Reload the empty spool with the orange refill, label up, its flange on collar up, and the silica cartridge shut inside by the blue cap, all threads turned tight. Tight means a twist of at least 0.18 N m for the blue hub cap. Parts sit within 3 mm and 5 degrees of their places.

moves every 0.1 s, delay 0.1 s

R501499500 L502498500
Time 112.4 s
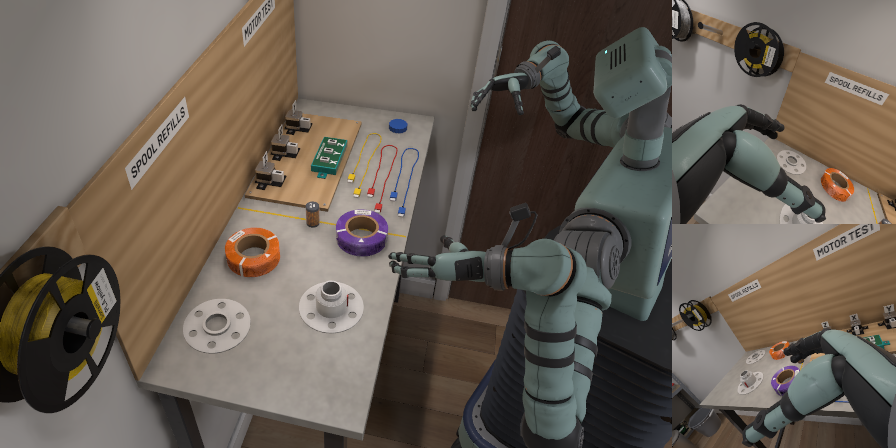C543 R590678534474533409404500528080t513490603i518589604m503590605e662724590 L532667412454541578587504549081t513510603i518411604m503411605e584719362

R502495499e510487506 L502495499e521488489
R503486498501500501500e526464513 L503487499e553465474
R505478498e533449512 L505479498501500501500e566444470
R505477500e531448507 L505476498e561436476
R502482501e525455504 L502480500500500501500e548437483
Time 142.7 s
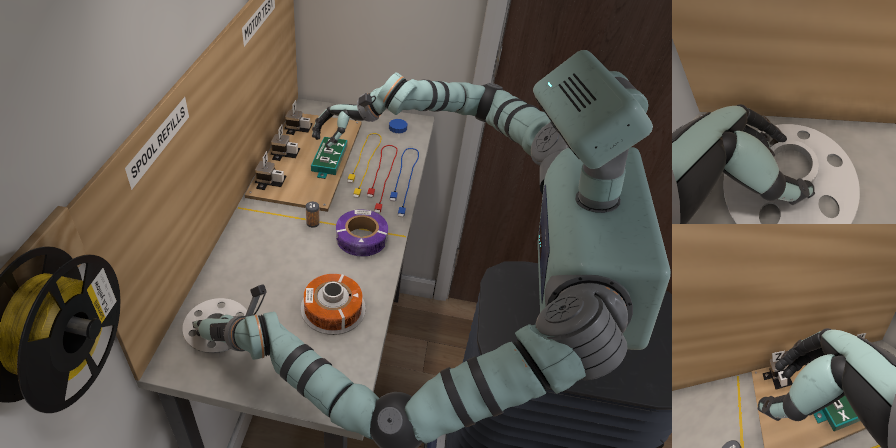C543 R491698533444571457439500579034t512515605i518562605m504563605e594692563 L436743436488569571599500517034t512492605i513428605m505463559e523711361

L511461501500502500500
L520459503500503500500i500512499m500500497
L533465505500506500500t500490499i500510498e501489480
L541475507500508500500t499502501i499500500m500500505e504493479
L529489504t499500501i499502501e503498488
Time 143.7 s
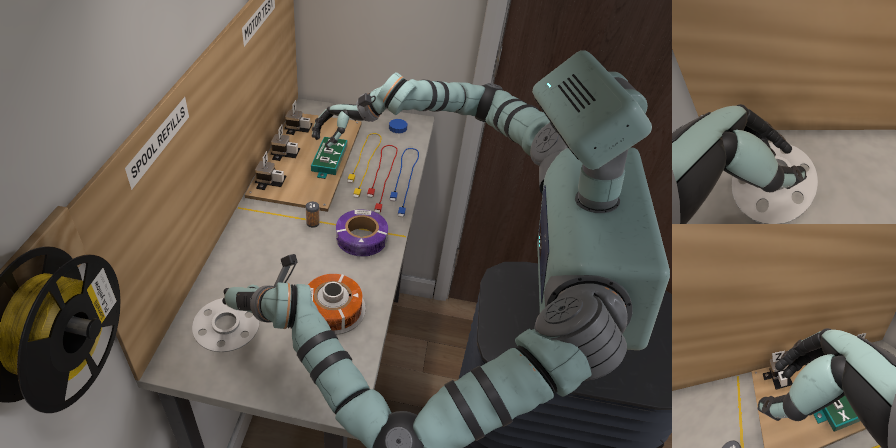C543 R491698533444571457439500579034t512515605i518562605m504563605e594692563 L452725438494570572600500508008t513476605i513446605m505463562e524705350

Lt500495500i501505500
Lt500495500i501505500
Lt500495500i501505500
Lt500495500i501505500
Lt500495500i500505500
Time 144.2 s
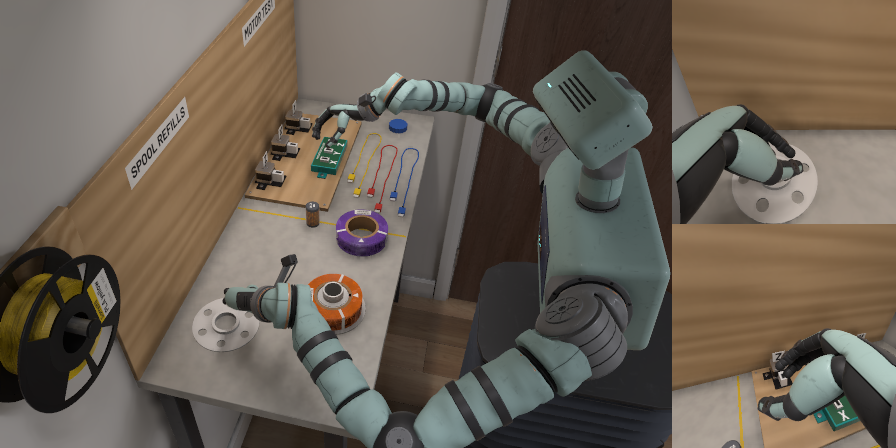C543 R491698533444571457439500579034t512515605i518562605m504563605e594692563 L452725438494570572600500508000t513469605i514453606m505463563e524705350

L499498498t500506500i499494500
L496498494500499500500t500513500i499487500
L493499491500498500500t500518500i499481500
L491499490500498500500t500520500i500480500
L491499490500498500500t500520500i500481500
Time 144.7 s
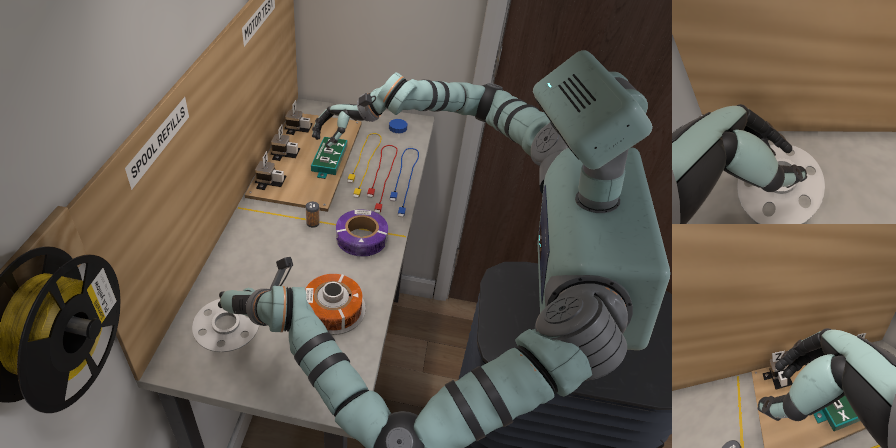C543 R491698533444571457439500579034t512515605i518562605m504563605e594692563 L449725435493570571600500510020t513483605i513437606m505463563e523705349

L491499490500498501500t500520499i500482499
L491499490500498501500i500487499
L492499490500498500500
L492499490500498500500t500503500i500497500
L492499490500498500500
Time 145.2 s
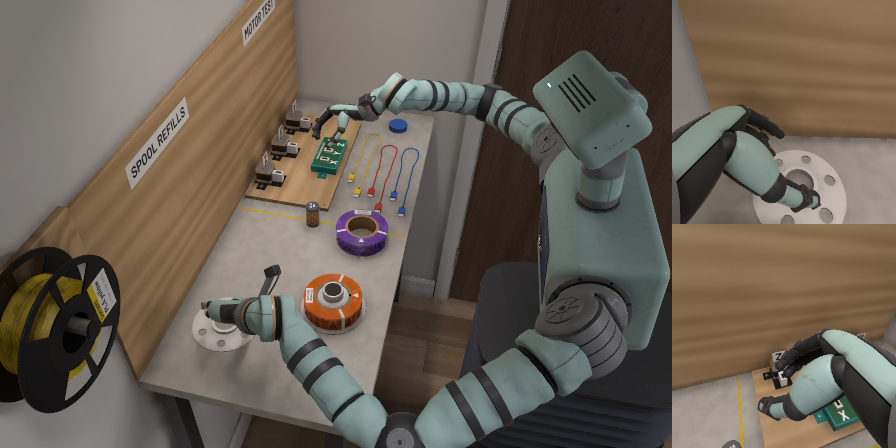C543 R491698533444571457439500579034t512515605i518562605m504563605e594692563 L444725430491570571599500513049t513503604i513419605m505463563e523704349

L494499492
hold
L500498499
hold
hold
L501508505
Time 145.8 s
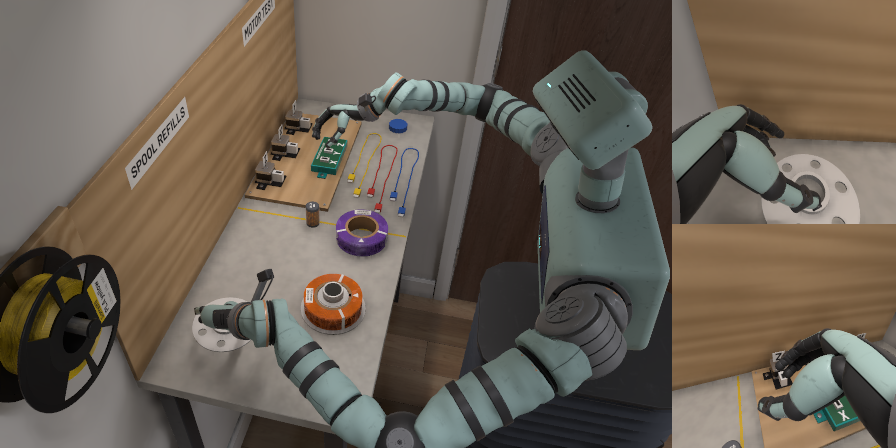C543 R491698533444571457439500579034t512515605i518562605m504563605e594692563 L442725428490570571599500514049t513503604i513418605m505463563e523703349

L500518510500499500500
L499524514
L498528515
L499528512
L500525507
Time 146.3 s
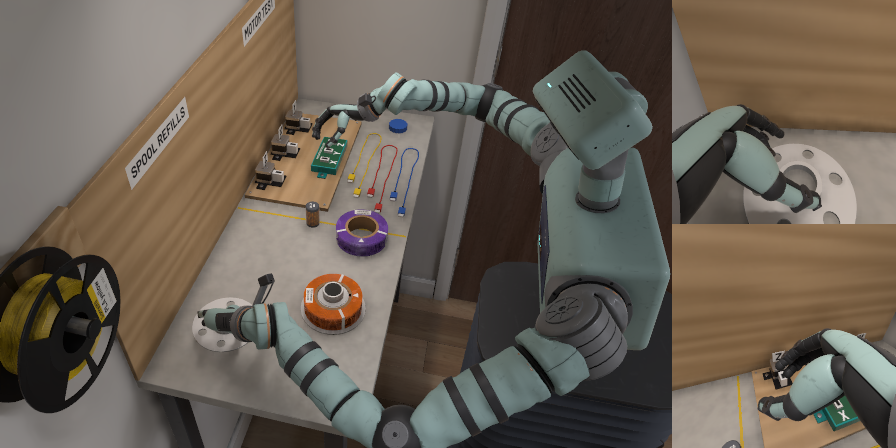C543 R491698533444571457439500579034t512515605i518562605m504563605e594692563 L441737435490570571599500515049t513503604i513418605m505463563e523710357

L501519503
L501512501
L501505499
hold
hold
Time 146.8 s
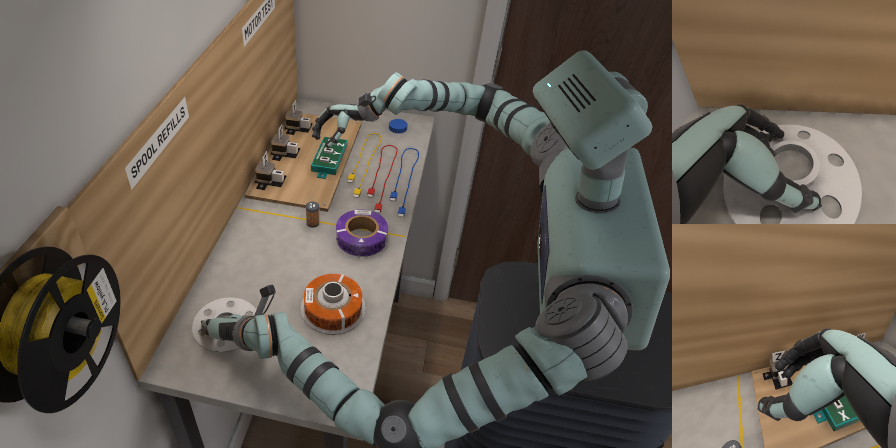C543 R491698533444571457439500579034t512515605i518562605m504563605e594692563 L441745436489570571599500515049t513503605i513418605m505463563e524713359

hold
Lt499495500i500505500
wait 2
Lt500496500i500504500
Lt500495500i500505500
hold
Lt499496500i500505500
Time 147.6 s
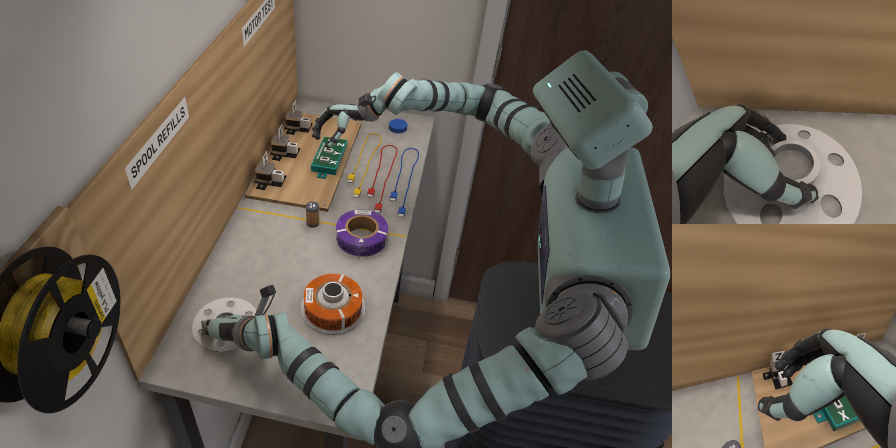C543 R491698533444571457439500579034t512515605i518562605m504563605e594692563 L441745436489570571599500515037t514495605i513428605m505463563e524713359

Lt499496500i500505500
Lt499501500i499500500
Lt499497500i500504500m500500499
Lt499492500i500508500m500500497
Lt500489500i501511500
L502494500m500500497
L502486500t500489499i501512499m500500497
L504474500
L509463501500501500500m500500497e494484491
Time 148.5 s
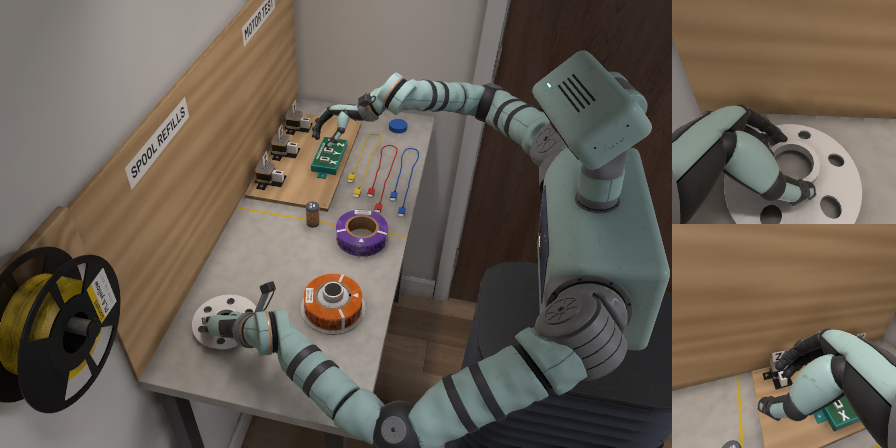C543 R491698533444571457439500579034t512515605i518562605m504563605e594692563 L441740436489570571599500515035t513494604i513430606m505463558e524711358

L518460502500503500500i500510499
L529464504500505500500
L539472506500508500500t501488500m500500498
L546483508500509500500
L550491509500510500500
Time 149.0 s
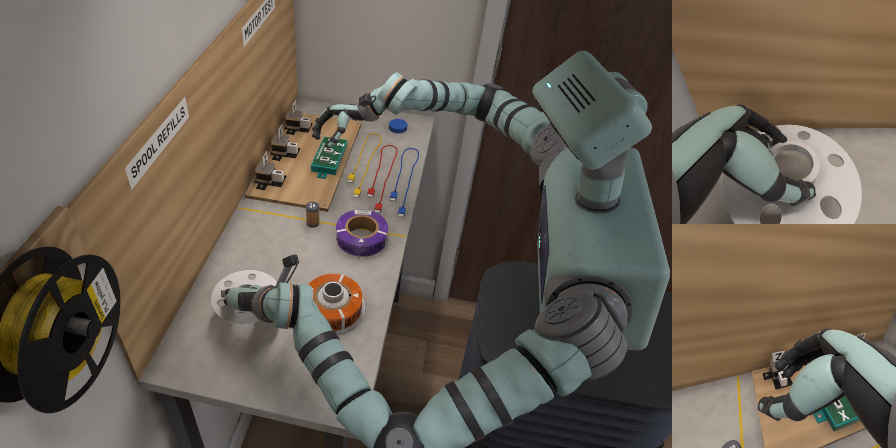C543 R491698533444571457439500579034t512515605i518562605m504563605e594692564 L458724440496570571600500505035t513494604i512429605m506463555e525706348

L552495509500511499500m500499498
L552497509500511499500
L551497509500510499500
L548499508500510500500
L543504507501509500500
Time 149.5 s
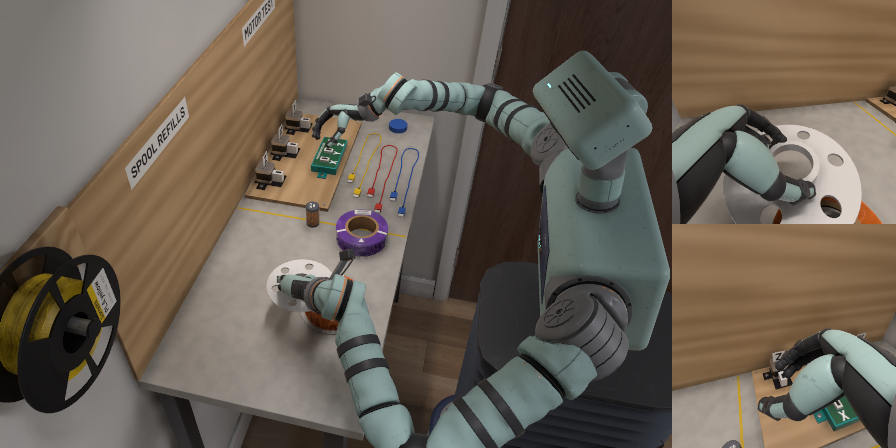C543 R491698533444571457439500579034t512515605i518562605m504563605e594692563 L485723445509571570599501487036t513494605i512429605m506462553e529709342

L534508506501506499500
L524511504500504499500
L515510503
L507504501
hold
